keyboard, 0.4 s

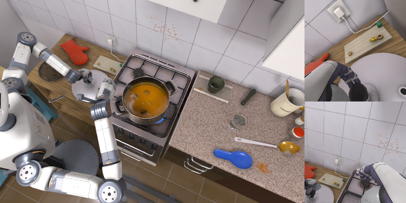R -226 892 506, -37 84 41, 39 -26 88, 96, tips 15 -12 123, 21 106 124, 4 106 125, -13 107 122, -28 104 102. L -417 1244 790, -1 100 0, -20 0 -98, 34, tips 15 -22 124, 24 -71 125, 6 -70 125, -9 -40 60, -21 -40 54. Base. Camera 1326, 4 89 45, 100 -5 0

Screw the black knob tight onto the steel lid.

L> a1 f1 s2 e43 x15 ring -1 -1 -1 little -1 0 -1
